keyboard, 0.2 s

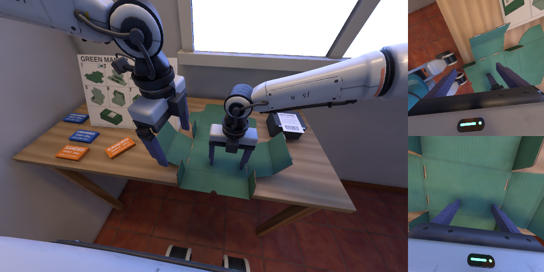R 82 430 265, 0 100 0, 99 0 -16, 96. L -81 293 248, 3 100 6, 35 -7 93, 120. Base. Head 8 47. Camera 1245, 0 73 68, 100 0 0

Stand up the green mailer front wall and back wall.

R> d1 f11 L> d6 f17 s8 q8 z4
